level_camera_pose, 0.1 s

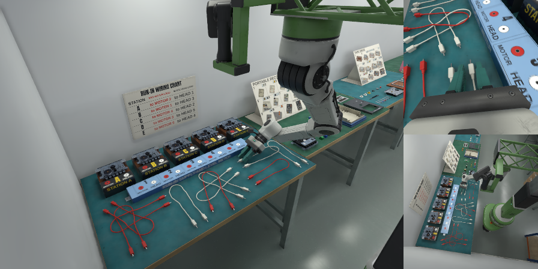R 175 792 1001, -71 61 -35, -45 0 89, 26. Base. Camera 812, -3 53 85, 100 5 0
R544698500429561465455500589026 B500500500

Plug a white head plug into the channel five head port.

R544698500429561465455500589002
